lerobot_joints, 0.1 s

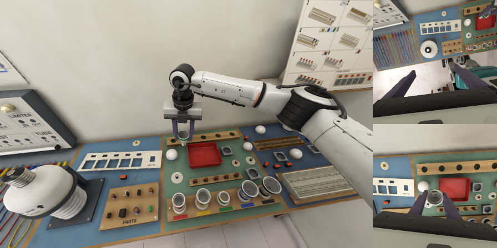R joints 86 14 -83 78 -96 94 -107, 507 -33 142, 1 0 -100, -15 -99 -1, 48. L joints 10 124 31 107 -41 112 -146, 268 350 450, 0 0 -100, 0 -100 0, 128. Torso joints 375. Base. Head -6 43. Camera 153 -8 549, 73 -7 -68, -10 -99 0
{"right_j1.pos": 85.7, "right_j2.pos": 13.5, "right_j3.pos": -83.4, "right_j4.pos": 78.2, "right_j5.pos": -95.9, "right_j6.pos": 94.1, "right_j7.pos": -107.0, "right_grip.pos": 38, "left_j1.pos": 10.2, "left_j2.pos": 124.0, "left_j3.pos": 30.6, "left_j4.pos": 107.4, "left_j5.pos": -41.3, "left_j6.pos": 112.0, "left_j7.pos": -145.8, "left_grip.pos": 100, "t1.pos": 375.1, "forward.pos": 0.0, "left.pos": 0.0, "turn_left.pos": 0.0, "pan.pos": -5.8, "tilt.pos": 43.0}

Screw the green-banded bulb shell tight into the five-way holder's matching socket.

{"right_j1.pos": 84.9, "right_j2.pos": 22.1, "right_j3.pos": -82.6, "right_j4.pos": 94.1, "right_j5.pos": -94.2, "right_j6.pos": 95.8, "right_j7.pos": -99.7, "right_grip.pos": 30, "left_j1.pos": 10.2, "left_j2.pos": 124.1, "left_j3.pos": 30.6, "left_j4.pos": 107.5, "left_j5.pos": -41.3, "left_j6.pos": 112.0, "left_j7.pos": -145.8, "left_grip.pos": 100, "t1.pos": 375.1, "forward.pos": -0.1, "left.pos": 0.0, "turn_left.pos": 0.0, "pan.pos": -5.7, "tilt.pos": 43.0}
